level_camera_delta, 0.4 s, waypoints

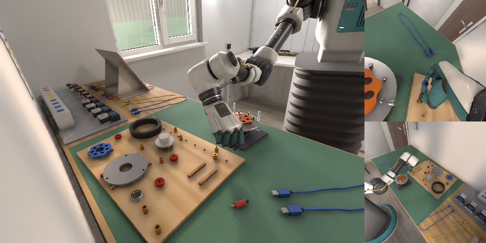R 107 343 449, 0 100 0, 45 0 -89, 5, tips 18 32 106, 19 60 108, 6 44 66, -10 40 59, -21 40 54. Base. Camera 387, -4 48 88, 100 9 0

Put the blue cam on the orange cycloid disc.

R510456518500531500495t499502499i501496498m500501499r500501499l500501499 B500500500
